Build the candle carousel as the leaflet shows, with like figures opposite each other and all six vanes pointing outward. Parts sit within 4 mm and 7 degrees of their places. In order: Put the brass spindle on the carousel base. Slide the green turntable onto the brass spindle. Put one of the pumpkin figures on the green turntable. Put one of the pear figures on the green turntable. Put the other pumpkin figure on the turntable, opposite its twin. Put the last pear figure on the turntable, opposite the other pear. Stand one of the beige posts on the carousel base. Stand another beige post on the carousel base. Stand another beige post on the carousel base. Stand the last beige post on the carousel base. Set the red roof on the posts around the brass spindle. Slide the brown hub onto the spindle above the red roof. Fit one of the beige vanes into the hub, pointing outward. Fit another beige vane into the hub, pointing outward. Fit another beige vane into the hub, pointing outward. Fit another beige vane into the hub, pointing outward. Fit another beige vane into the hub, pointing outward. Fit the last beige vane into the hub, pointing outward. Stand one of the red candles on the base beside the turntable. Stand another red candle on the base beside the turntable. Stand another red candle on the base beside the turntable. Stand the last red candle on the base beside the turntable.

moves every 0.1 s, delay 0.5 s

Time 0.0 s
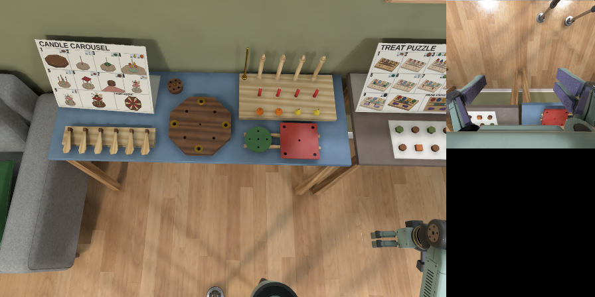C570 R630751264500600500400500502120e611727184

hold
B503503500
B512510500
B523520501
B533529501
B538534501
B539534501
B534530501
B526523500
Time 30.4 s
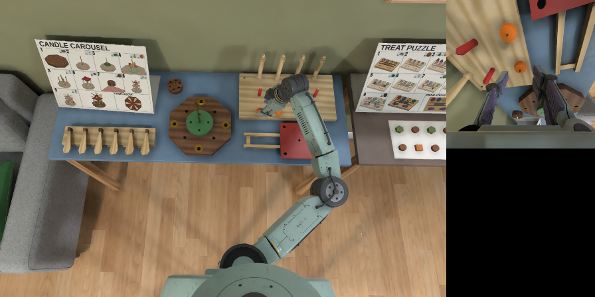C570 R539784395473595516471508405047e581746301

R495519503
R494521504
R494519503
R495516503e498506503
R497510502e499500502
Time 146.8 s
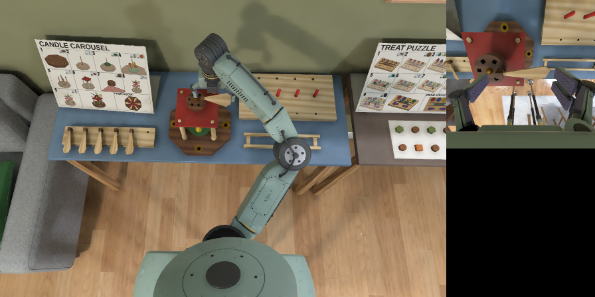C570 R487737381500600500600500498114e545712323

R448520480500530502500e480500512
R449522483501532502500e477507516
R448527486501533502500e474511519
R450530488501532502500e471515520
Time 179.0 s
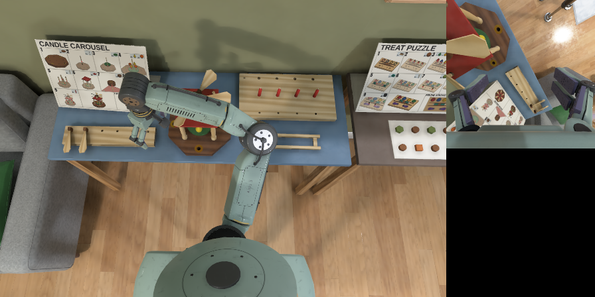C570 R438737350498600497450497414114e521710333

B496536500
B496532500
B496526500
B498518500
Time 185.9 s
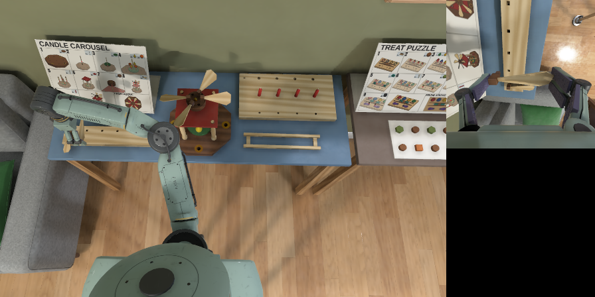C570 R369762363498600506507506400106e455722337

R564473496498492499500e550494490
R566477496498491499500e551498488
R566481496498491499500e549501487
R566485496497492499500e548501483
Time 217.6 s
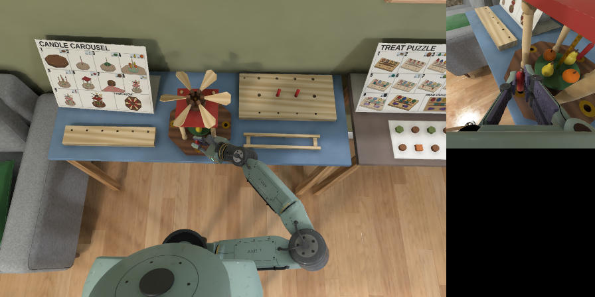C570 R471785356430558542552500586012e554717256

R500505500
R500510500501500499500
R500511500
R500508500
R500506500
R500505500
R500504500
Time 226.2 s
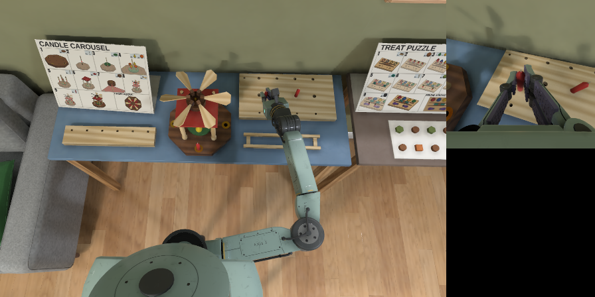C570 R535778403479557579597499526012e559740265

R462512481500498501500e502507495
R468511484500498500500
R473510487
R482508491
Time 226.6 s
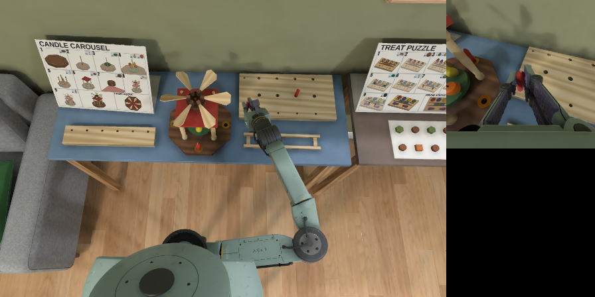C570 R516779392476558578595499530012e559733259

R489505494
R495502497
hold
R500500500
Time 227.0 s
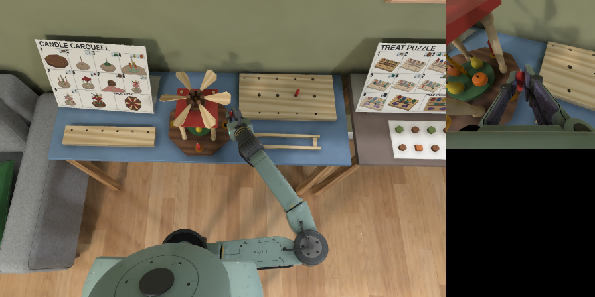C570 R502784385474557578595500532012e560737258

hold
hold
R500505500499500500500
R500510500
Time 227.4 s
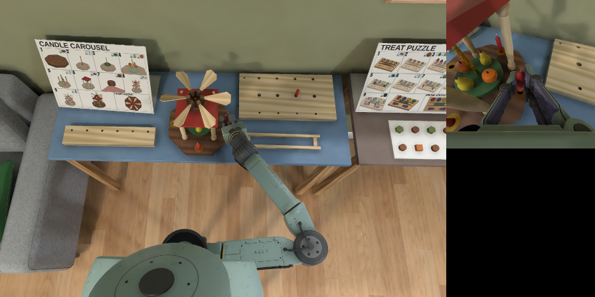C570 R499785383473557578594500533012e560739257

R500511500
R500508500
R500505500
R500505500
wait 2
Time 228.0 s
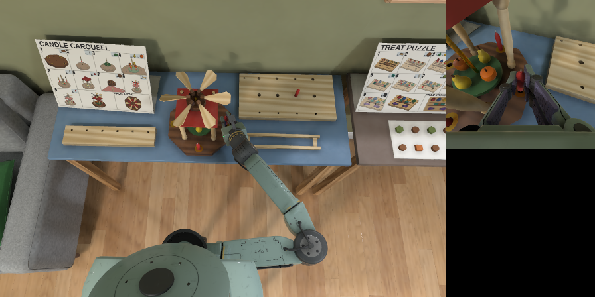C570 R499789383473558577594500533012e560741258

hold
R500500500
R500501500
R500505500
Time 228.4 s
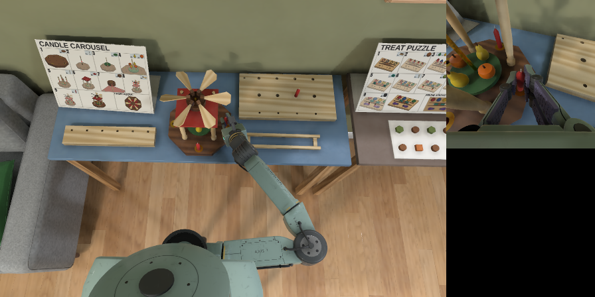C570 R499790383473558577594500533012e560743258

R500508500
R500508500e500503501
R500505500500500500515e500499501
Re500499500
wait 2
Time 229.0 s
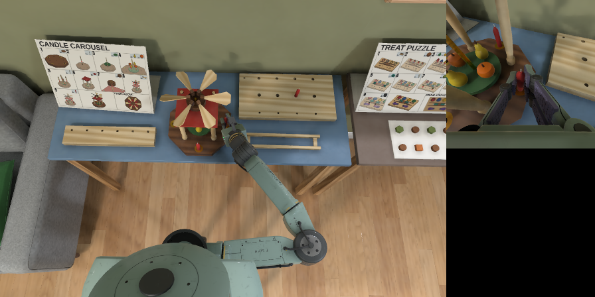C570 R499792383473558577594500533012e560744258

hold
hold
hold
hold
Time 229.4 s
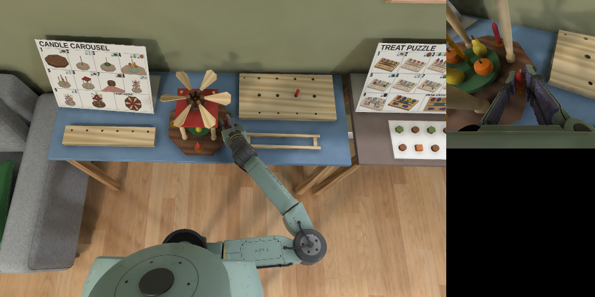C570 R499794383473558577594500533022e560744258

R502497496
R503494492
R504490487
R506488484
R510487484
R515489488
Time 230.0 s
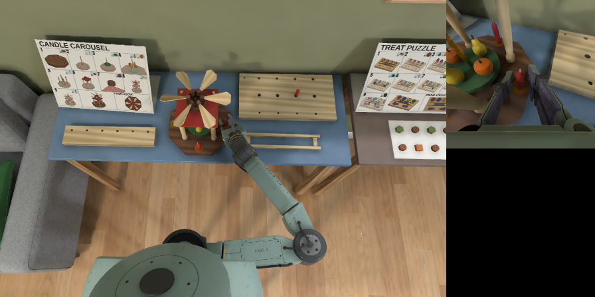C570 R499793382473558577594500533027e560744258

R527493495500502500500
R540497503500505500508e497487488
R553499511500510500500e498494496
R559501518500515500500e501503501
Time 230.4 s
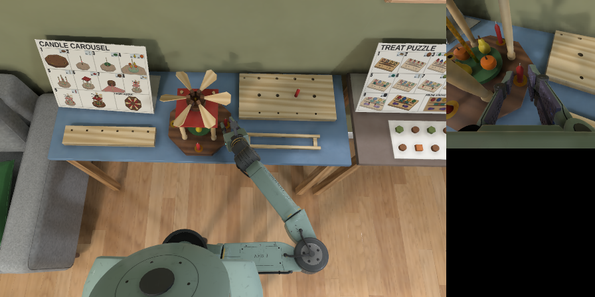C570 R502789376473558577595500533027e560738250

R562502524500519500500e503512510
R561501529500520500500e504515518
R559500533501520500500e504517525
R558501535501520499500
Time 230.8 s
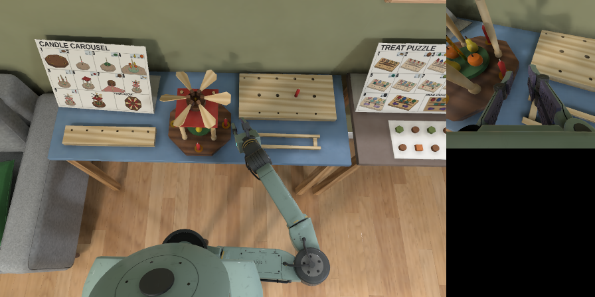C570 R518786377479558579597500526034e559733245

R557501535500520499500
R554501534500518499500
R545501530501513499500e498506531
R537501525501508499500e497501526
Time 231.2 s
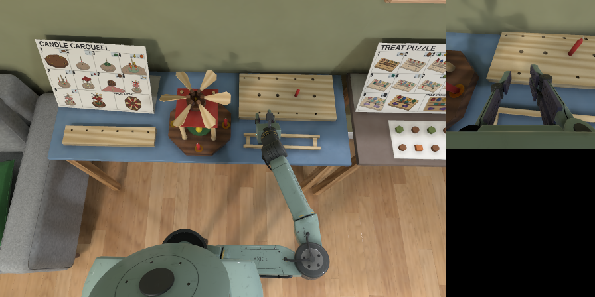C570 R543787389500558582600501499035e560738251

R525500517e498502517
R515499510
R506499505
R502501502
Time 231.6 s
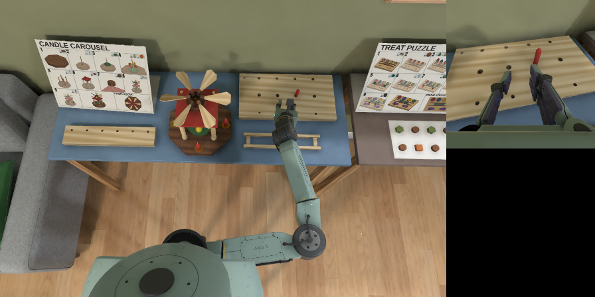C570 R565788403520558579597500476035e560743265

hold
hold
hold
R502503506
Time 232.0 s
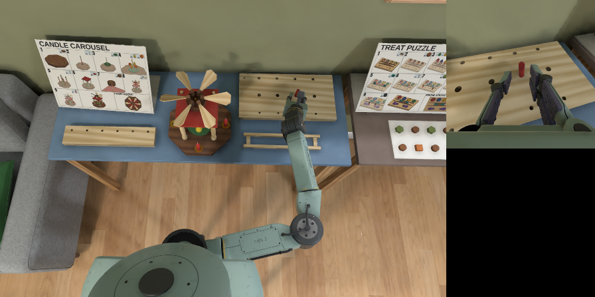C570 R572788409522557579596500473035e559743270

R504507511
R504512515
R505513517
R505512516
R504510513500501500471
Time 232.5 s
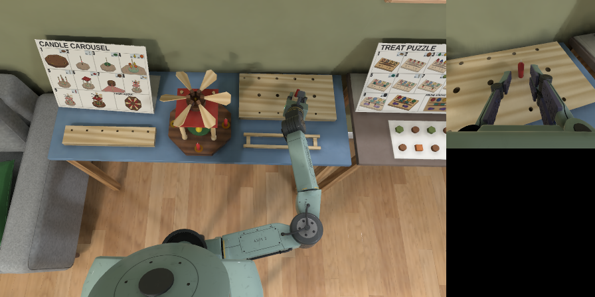C570 R573788409523557579596500473035e559744271

R503506508
R502503505500500500500
hold
hold
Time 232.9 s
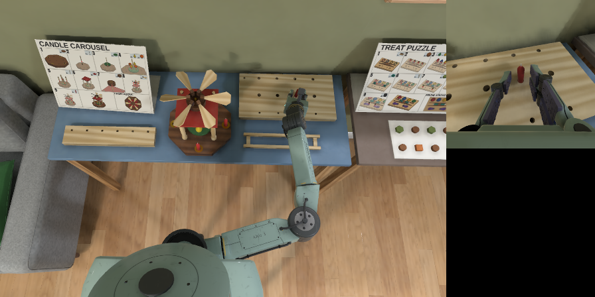C570 R574793416522557579596500473035e557747278

hold
R500495500
R500490500
R500484500
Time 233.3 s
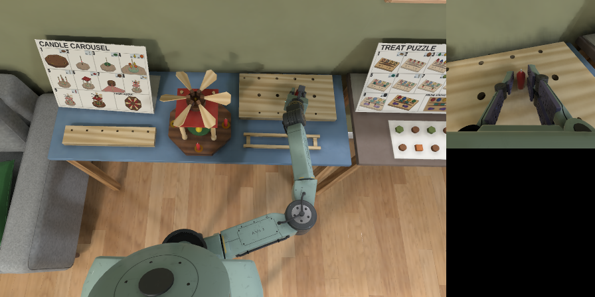C570 R575795419523557579596500473018e556748281

R499479499
R497468497
R494457493e499472492
R487448486
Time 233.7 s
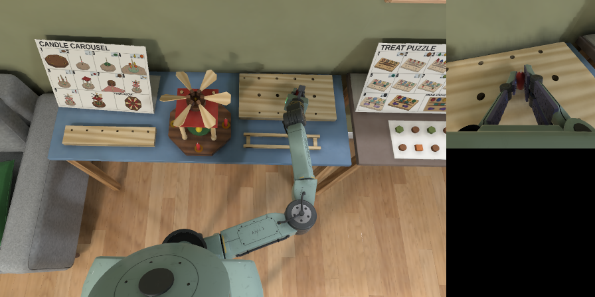C570 R576794419523557579596500472012e556747281

R480443478
R474443471
R469446466
R466452464e497473465
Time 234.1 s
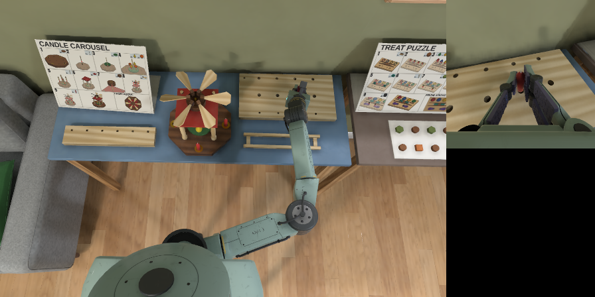C570 R575783418523557579596500472012e556740279

R464454461e498483467
R461457460e499491469
R458459459e499495472
R453463461e498496479
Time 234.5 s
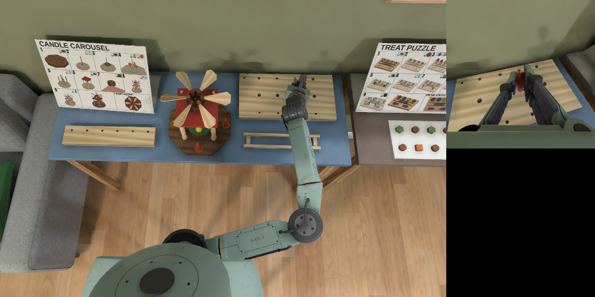C570 R566760408523557579596500472012e556725267

R449467464e499498487
R443472468e496491493
R440477472e497493506
R435482476e496490514
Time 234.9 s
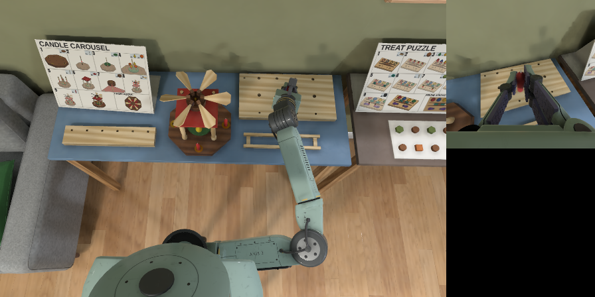C570 R551741391523557579596500472012e555720254

R435486480e497493526
R433490484e497496541
R431494487e495498555
R433498490e488490556
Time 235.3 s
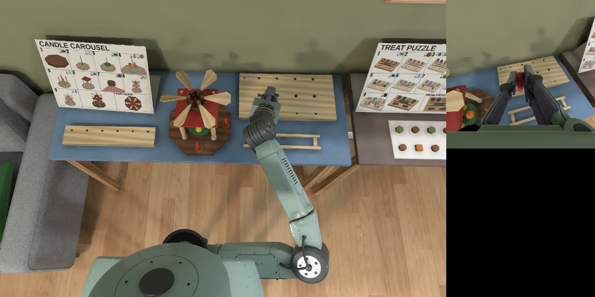C570 R529728376523557579596500472012e554717250

R437500493e481486555
R437502494e474483555
R439505496e469478548
R438510498e463482553
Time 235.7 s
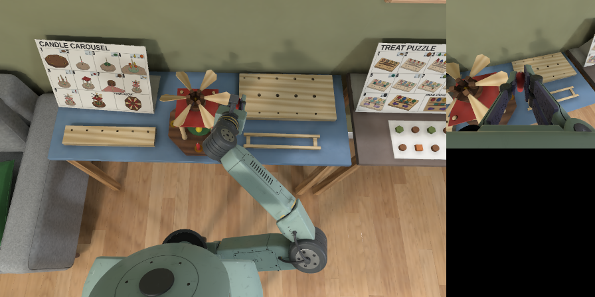C570 R501722367523557579596500472012e552715266

R437516501e458485554
R442526505e457497556
R446535508e456503553
R456545513e463508543
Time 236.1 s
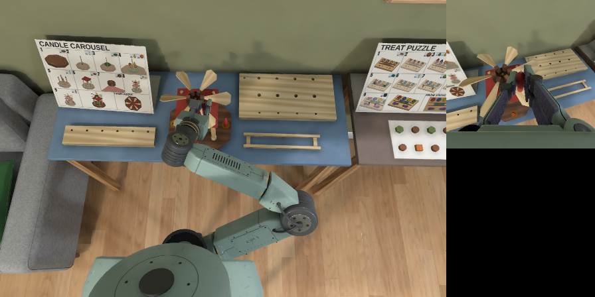C570 R475723363523557579596500472012e542707287

R468553518
R483561522
R495564524
R505565524
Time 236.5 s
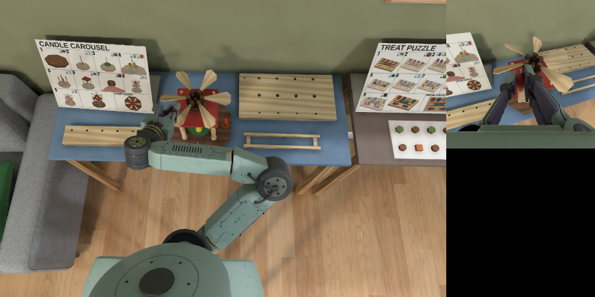C570 R450731364523557579596500472012e523704310

R511564524
R515556522
R515545518
R512531512
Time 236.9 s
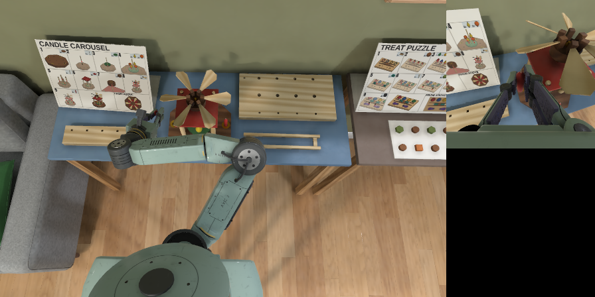C570 R438754372524557579596499472012e514710321

R508518507
R505508504
hold
hold
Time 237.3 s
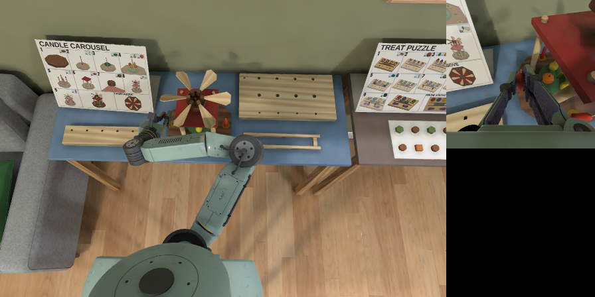C570 R442779381523557579596500472012e516722326

hold
hold
R501502500502500500500
R501504500504500500500
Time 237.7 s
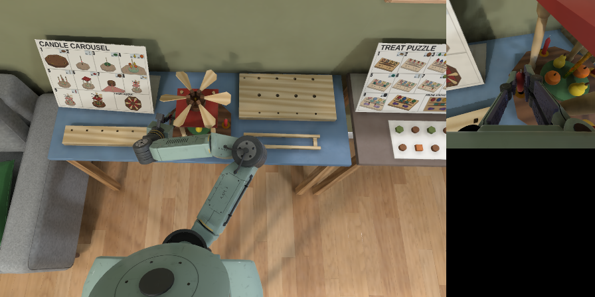C570 R445785384523557579596500472012e517725326

R500505500506500500500
R500504500505500499500
R500504500503500499500
R501503500
R500504500
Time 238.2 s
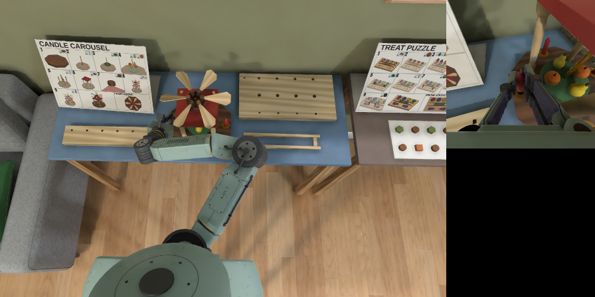C570 R445786384523556580596500472012e517725326

R500505500
R500506500
R500506500
hold
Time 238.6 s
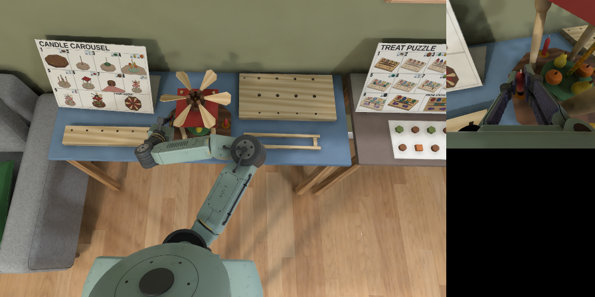C570 R445788384523551583596501472012e516726327

hold
R500502501
R500498501
R500494500
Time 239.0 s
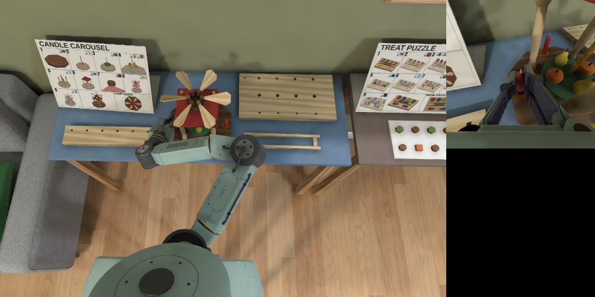C570 R445789384523551583596501472012e516727328

R500492500
R500494500
hold
R500499500
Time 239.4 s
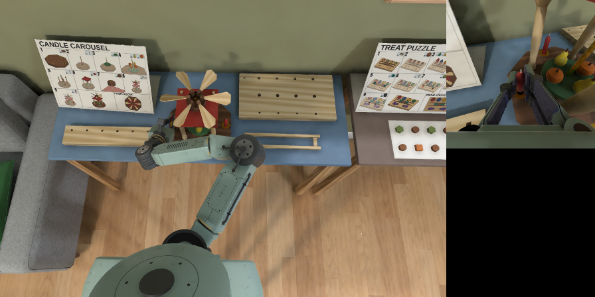C570 R445789384523551583596501472012e516727327

R500499500
hold
hold
hold
